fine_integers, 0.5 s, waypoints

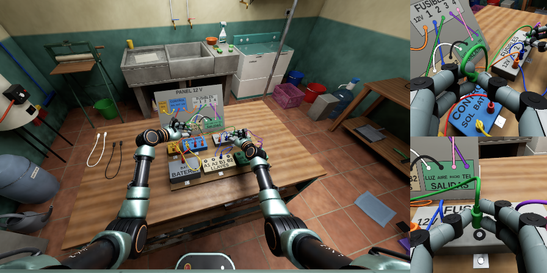R 731 -172 105, 90 23 -38, 25 -97 0, 5, tips 0 -15 144, 12 7 146, -12 9 146. L 673 85 206, 69 -58 -43, -68 -73 -10, 1, tips 0 6 144, 12 -12 147, -12 -11 147. Base. Head 0 48. Camera 134 0 747, 67 0 -74, 0 -100 0
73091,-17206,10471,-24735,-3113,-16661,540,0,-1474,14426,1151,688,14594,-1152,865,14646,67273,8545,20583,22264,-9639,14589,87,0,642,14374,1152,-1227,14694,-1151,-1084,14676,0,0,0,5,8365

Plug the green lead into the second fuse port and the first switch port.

73018,-17210,13053,-24731,-3111,-16662,0,0,-113,13815,1151,-413,14091,-1152,-419,14030,67223,8575,20611,22267,-9646,14596,0,0,-790,13632,1152,399,13982,-1152,372,14045,15,46,-7,2,8367
